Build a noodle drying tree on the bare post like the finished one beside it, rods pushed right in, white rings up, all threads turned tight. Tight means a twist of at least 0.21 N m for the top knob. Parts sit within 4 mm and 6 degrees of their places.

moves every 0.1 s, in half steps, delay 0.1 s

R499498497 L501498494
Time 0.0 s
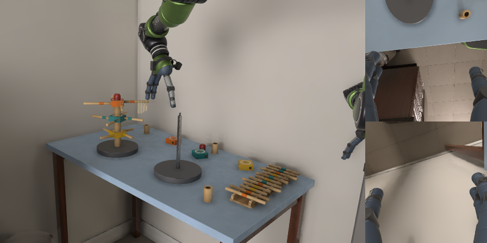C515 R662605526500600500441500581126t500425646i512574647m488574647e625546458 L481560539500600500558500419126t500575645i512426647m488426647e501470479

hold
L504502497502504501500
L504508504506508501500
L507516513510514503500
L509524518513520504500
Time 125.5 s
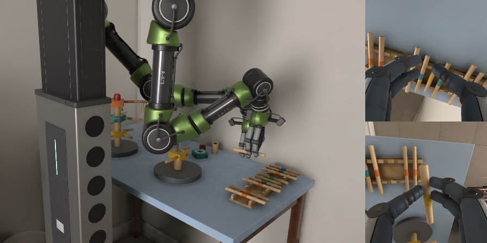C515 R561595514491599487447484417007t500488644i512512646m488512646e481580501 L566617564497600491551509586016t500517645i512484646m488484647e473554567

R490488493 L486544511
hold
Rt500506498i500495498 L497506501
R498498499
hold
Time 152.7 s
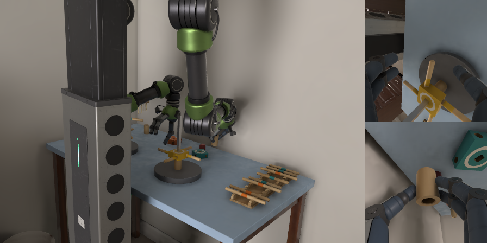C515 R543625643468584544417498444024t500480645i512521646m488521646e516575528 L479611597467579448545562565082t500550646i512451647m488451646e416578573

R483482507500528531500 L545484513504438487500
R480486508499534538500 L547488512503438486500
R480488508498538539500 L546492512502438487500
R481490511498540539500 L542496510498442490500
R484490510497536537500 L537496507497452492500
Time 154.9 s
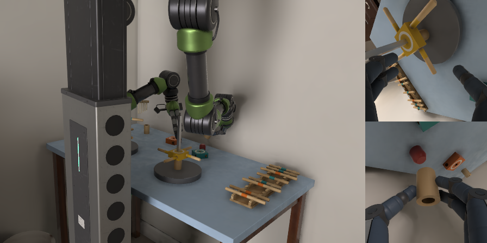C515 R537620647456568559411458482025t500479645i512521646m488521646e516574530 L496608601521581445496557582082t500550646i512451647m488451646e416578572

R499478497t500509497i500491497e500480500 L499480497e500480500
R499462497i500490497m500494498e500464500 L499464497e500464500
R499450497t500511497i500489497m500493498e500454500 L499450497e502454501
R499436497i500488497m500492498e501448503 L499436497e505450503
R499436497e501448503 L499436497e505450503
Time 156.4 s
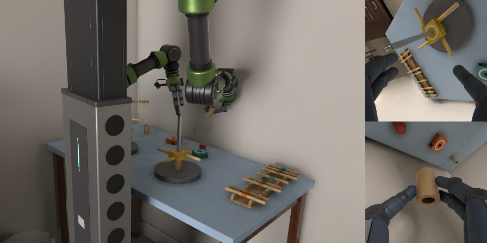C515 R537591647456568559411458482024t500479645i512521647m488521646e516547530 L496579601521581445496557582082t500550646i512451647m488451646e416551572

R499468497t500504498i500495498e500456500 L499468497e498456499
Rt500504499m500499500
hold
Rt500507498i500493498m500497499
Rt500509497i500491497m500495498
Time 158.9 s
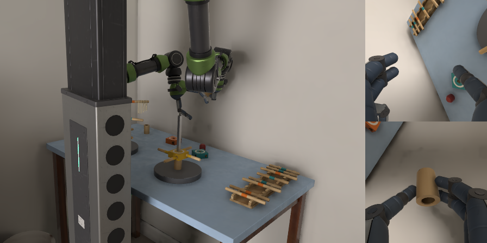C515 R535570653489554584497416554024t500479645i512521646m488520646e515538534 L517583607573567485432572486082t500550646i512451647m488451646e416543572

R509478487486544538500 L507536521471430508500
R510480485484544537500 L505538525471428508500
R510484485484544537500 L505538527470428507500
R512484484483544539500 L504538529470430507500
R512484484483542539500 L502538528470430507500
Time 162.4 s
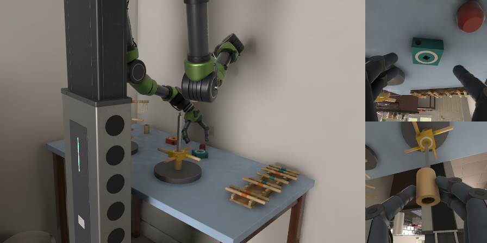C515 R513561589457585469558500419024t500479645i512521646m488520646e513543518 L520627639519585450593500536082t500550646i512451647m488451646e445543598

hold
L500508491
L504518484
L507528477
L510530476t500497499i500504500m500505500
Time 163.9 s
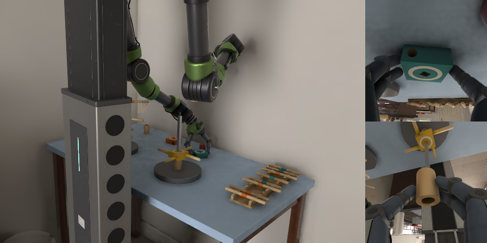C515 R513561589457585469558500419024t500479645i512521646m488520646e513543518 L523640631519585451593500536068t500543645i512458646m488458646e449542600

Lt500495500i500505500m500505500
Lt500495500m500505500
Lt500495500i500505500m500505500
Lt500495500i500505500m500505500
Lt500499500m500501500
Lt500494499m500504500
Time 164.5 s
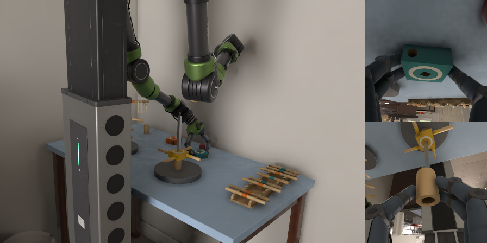C515 R513561589457585469558500419024t500479645i512521646m488520646e513543518 L523641630519585451593501536059t500537645i512460646m488463646e449542600

Lt500482496i500514499m500515498
Lt500470491i500523496m500524495
Lt500469489i500526494m500528493
Lt500469489i500527494m500530492
Ri500491497m500497499
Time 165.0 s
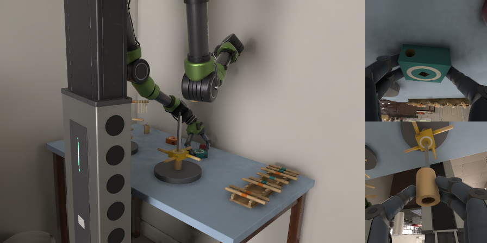C515 R513561589457585469558500419024t500479645i512521646m488520646e513543518 L523641630519585451593501536054t500533644i512462646m488462647e449542600

Lm500531492
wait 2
Rm500496499 L499478497
L501454498
R495498493 L501422498
R487496487 L499404497
R465490467 L496404498
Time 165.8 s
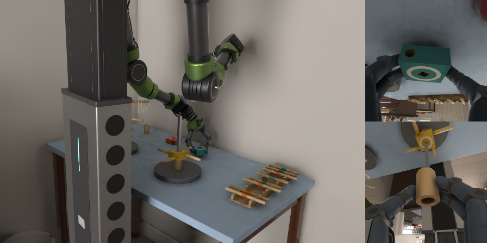C515 R513561589457585469558500419024t500479645i512521646m488520646e513543518 L524634631519585451593500536054t500533644i512462646m488463646e445544596

R444484450 L496420498
R440494446 L498446499
R450508457 L499468497
R470512474 L501484498
hold
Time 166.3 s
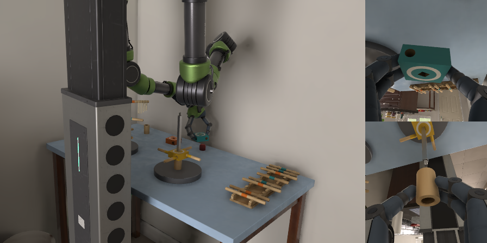C515 R503560581457585469558500419024t500479645i512521646m488520646e508545508 L523619630519585451593500536054t500533644i512462646m488463646e440545591

R496502496
hold
hold
hold
hold
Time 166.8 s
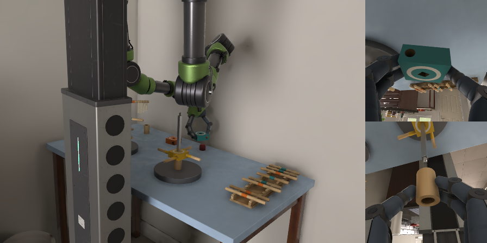C515 R501561579457585469558500419024t500479645i512521646m488520646e508545507 L523618630519585451593500536054t500533644i512462646m488463646e440545591

hold
hold
hold
R496506496502500496500
R490512493504500491500
R485518490506500487500
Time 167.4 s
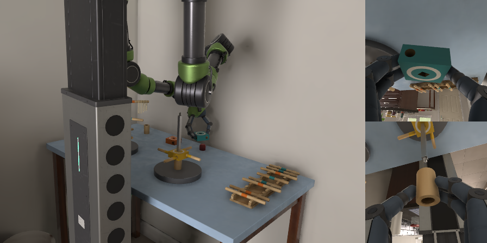C515 R501562579458585469558500419024t500479645i512521646m488520646e508545506 L523618630519585451593500536054t500533644i512462646m488463646e440545591

R485520490507500486500
R485522490507500486500
R487524491506500487500
R490524493506500492500 Lt500471491
R496524496
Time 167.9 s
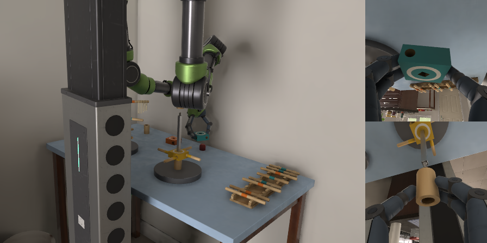C515 R498567578467590474558498419024t500479645i512521646m488520646e505545500 L523618630519585451593500536054t500533644i512462646m488463646e440545591

R497522496
R499520497
R498518499
R498518499
R499518497
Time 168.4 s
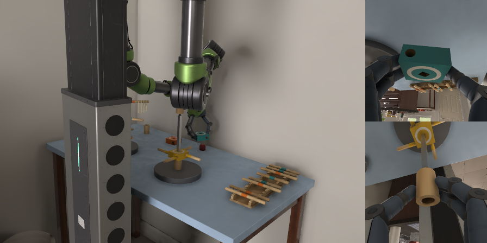C515 R498572578467591475558499419024t500479645i512521646m488520646e504545498 L523618630519585451593500536054t500533644i512463646m488463647e440545591

R499518497
R499518497
R499516497
R499512497
hold
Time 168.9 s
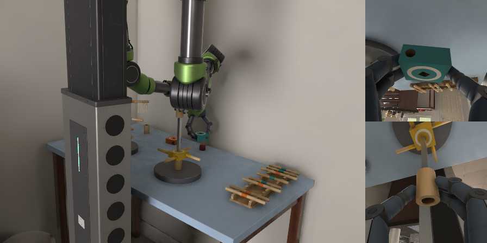C515 R498576577467591475558499419024t500479645i512521646m488520646e504545496 L523618630519585451593500536054t500533644i512463646m488463647e440545591

hold
hold
R498516499
R498534499
R499558497
R499572497
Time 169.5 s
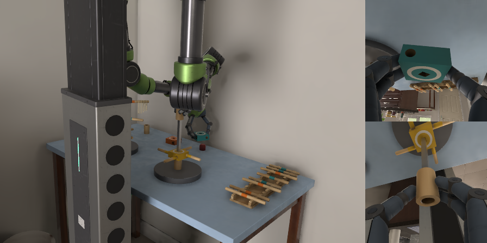C515 R498579578467591475558499419024t500479645i512521646m488520646e504545496 L523618630519585451593500536054t500533644i512463646m488463647e440545591

R499580497
R499582497
R499584497
R499584497
R498584499
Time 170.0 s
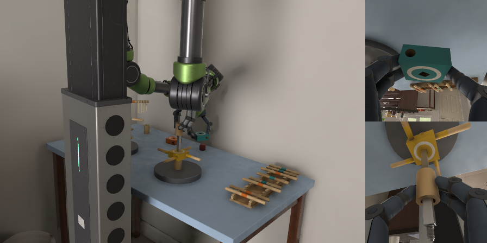C515 R498596577467591474559498419024t500479645i512521646m488520646e504545494 L523618630519585451593500536054t500533644i512463646m488463647e440545591

R498580499
R498562499
R499540497t500505499i500493498m500497500
Rt500502500i500498500m500499500
Rt500499500i500501500m500501500
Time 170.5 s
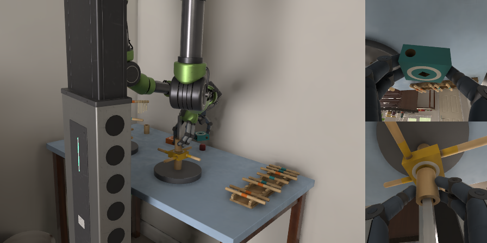C515 R498611578467591474558498419024t500479645i512521646m488520646e504545495 L523618630519585451593500536054t500533644i512463646m488463647e440545591

Rt500498500i500502500m500502500
Rt500497500i500503500m500504500
R498500499t500496500i500504500m500505500
R498500499t500492500i500508500m500508500
hold
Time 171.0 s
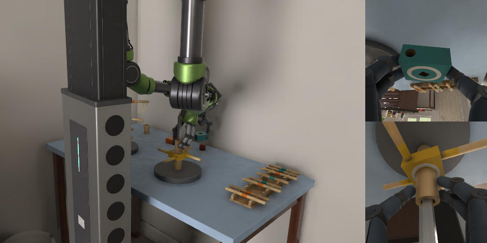C515 R498612577467591475558499419033t500475645i512525647m488525646e504545495 L523618630519585451593500536054t500533644i512463646m488463647e440545591

Rt500495500m500505500
hold
Rt500499500
Rt500499500
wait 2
R507478504
R515456510 L499496497
R526432520 L496486489501504498500
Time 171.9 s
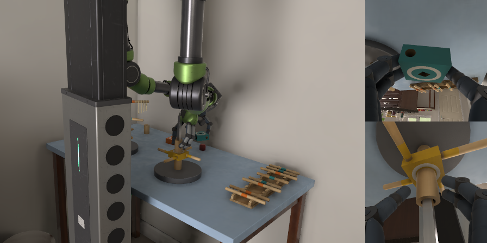C515 R498612578467591475558499419045t500468645i512531647m488531647e504545495 L523618630519585451593500536054t500533644i512463646m488463647e440545591

R534422521 L495470475499508497500
R549440513504496500500 L490440453498514495500
R563464500511494501500 L486410430498520495500
R571476475513490506500 L484392416498524495500
R571472451511488510500 L483386409498528495500
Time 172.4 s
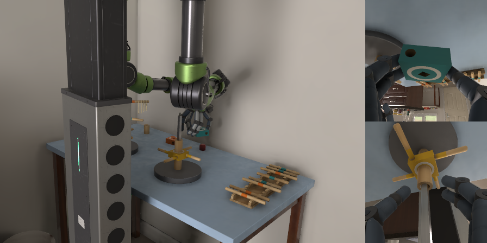C515 R507599581467592477560501420046t500468645i512531647m488531647e505545499 L522609624517584449596498529054t500533645i512463646m488463647e436545586

R564460434506488514500 L475384416496530494500
R555456429503488517500 L463382426496530496500
R548466439498492517500 L448382438496530500500
R546484452496496512500 L436384444496530503500
R552504459494502504500 L435392434500532504500
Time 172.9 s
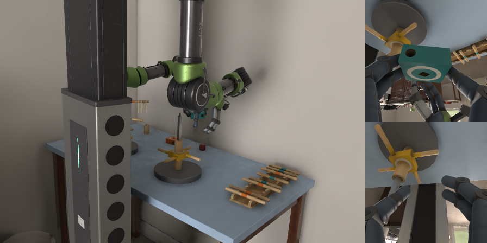C515 R521591569459589479565512425046t500468645i512531647m488531647e504545498 L515584606509583446599495509054t500533645i512463646m488463647e428545579

R558520460494508495500 L435404419502534505500
R564532460490510488500 L443420403504534506500
R568538462490510484500 L451436400504530506500
R561540472491510482500 L465462413503522504500
R550540480491508482500 L476484437501514503500
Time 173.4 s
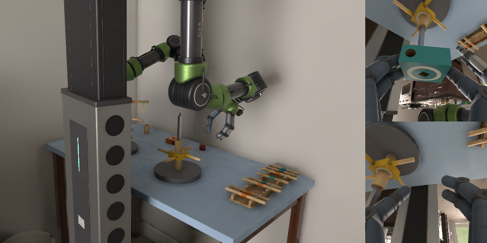C515 R534595560461589477561506421046t500468645i512531647m488531647e505545499 L502564589493585448599498485054t500533645i512463646m488463647e421544575

R529528490494506486500 L486498464
R513514495 L493500483
hold
hold
R498498499
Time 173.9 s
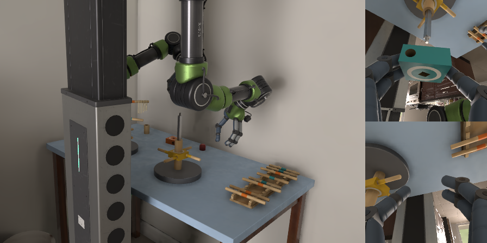C515 R541601558467591474558498419046t500468645i512531647m488531647e506545500 L499562581489585449598500479054t500533645i512463646m488463647e417543574

hold
hold
hold
R499498502
hold
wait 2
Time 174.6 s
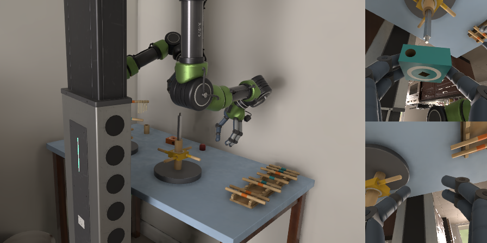C515 R541601558467591474558498419046t500468645i512531647m488531647e506545500 L499562581489585448598500479054t500533645i512463646m488463647e417543574

L498510495500502500500
L498520490
L497530487501502503500
L496534485501502503500
L497536487501502503500
L497536487502502501500
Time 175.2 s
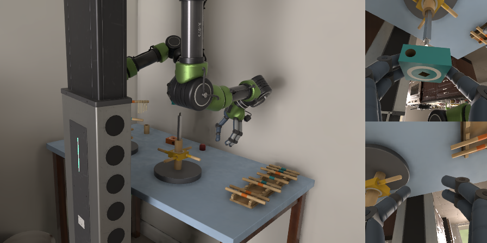C515 R541601558467591474558498419046t500468645i512531647m488531647e506545500 L499567579487585449597501477054t500533645i512463646m488463647e415543574

L497530492502502501500
L498524495
L498520499
L498518499
L496518498
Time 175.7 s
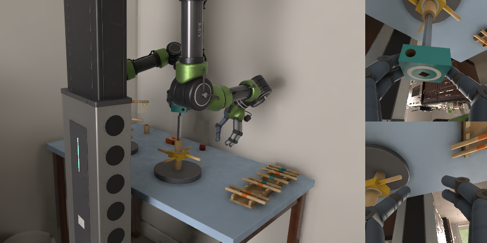C515 R541601558467591474558498419046t500468645i512531647m488531647e506545500 L499573578486585450597502476054t500533645i512463646m488463647e413543574

L498518499
L498518499
L498518499
L497518496
L497516496
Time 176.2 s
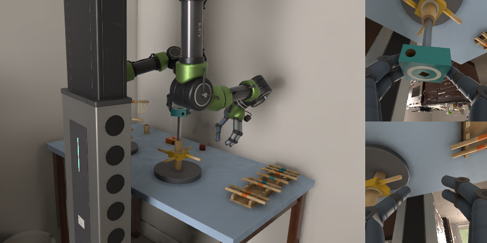C515 R541601558467591474558498419046t500468645i512531647m488531647e506545500 L499578578486585449597502476054t500533645i512463646m488463647e413543573

L498510499
L498504499
hold
hold
L498518499
L498540499
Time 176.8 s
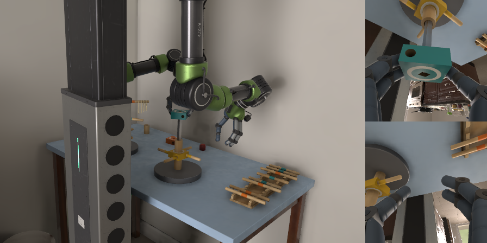C515 R541601558467591474558498419046t500468645i512531647m488531647e506545500 L499580578486585449597502476054t500533645i512463646m488463647e412542573

L496566498
L498580499
L498590499
L498588499
L496568498
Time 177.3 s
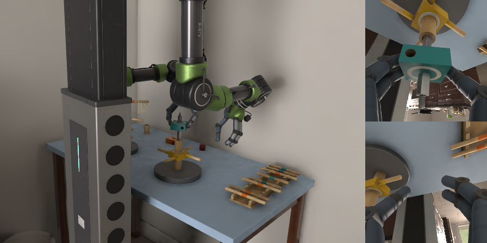C515 R541601558467591474558498419046t500468645i512531647m488531647e506545500 L499594578486585449597502476054t500533645i512463646m488463647e412542573

L496544498t500478495i500521496m500523494
L498522499t500492499i500507499m500508499
Lt500501500i500499500m500499500
Lt500501499i500497500m500497500
Lt500503500i500497500m500497500
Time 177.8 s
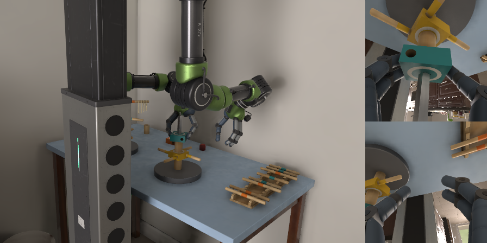C515 R541601558467591474558498419046t500468645i512531647m488531647e506545500 L499603578486585449597502476056t500535645i512462646m488462646e413542573

R498500499 Lt500503500i500496500m500496500
Lt500509500i500494500m500494500
Lt500507500i500497500m500497500
hold
Lt500502501
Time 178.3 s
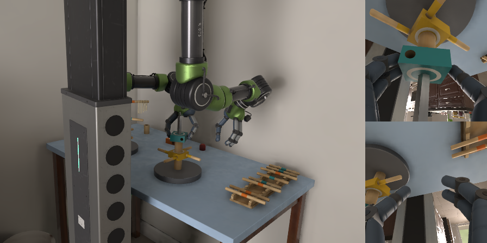C515 R541601558467591474558498419046t500468645i512531647m488531647e506545500 L499604578486585450597502476070t500543645i512456646m488456647e413543573

hold
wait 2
L502478510
R499498497 L506456523500502500500
R510496489498504499500 L514432540502508496500
R522496482497508496500t500504500i500496500m500496500 L520426546506520492500t500496500i500504500m500504500
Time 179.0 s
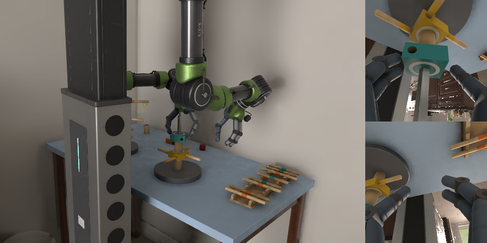C515 R541601558467591474558498419046t500468645i512531647m488531647e506545500 L500599580486585450597502476072t500545646i512456646m488456646e414543573

R531494478497512496500t500512500i500488500m500488500 L523446538512538486500t500488500i500512500m500512500
R534494477496512496500t500512500i500488500 L527478522516556481500t500488500i500512500m500512500
R532492476496512496500t500511500i500489500m500489500 L529502510517566475500t500488500i500512500m500512500
R529492478496510496500t500508497i500494498m500494498 L532514503518570473500t500488500i500512500m500512500
R524494478497510496500t500503500i500497500m500497500 L533518496516570472500t500488500i500512500m500512500
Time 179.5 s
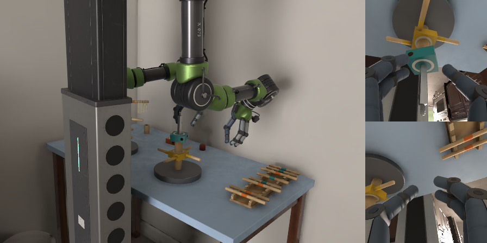C515 R548600554468591475551494414021t500481645i512518647m488519647e506545500 L505592587482592464582494444046t500531646i512469646m488469647e423545578

R523494480497508496500t500507498i500495499m500495499 L535520493516570472500t500487500i500512500m500512500
R523494480497508496500t500515494i500488496m500488496 L538522490516570472500t500494500i500510500m500505500
R522494482497508496500t500501500i500498500m500498500 L539522488516570472500t500495500i500505500m500505500
R522496482496508498500t500494502i500503501m500503501 L541522485516570472500t500497499i500501500
R522496482496510498500m500506503 L542520483514570471500t500490496i500505498m500508498
